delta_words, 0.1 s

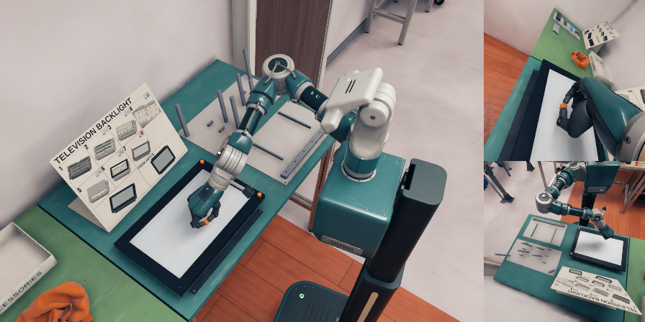R -117 1100 693, -5 100 -5, -78 -7 -62, 2, tips 18 34 106, 18 58 108, 6 44 66, -10 41 59, -21 40 54. Base. Camera 1205, -1 76 65, 100 1 0

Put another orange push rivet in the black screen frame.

R left 23 near 52 tipaway 0 close 2t500502499i500496498m500500500r500500500l500500500 B500500500
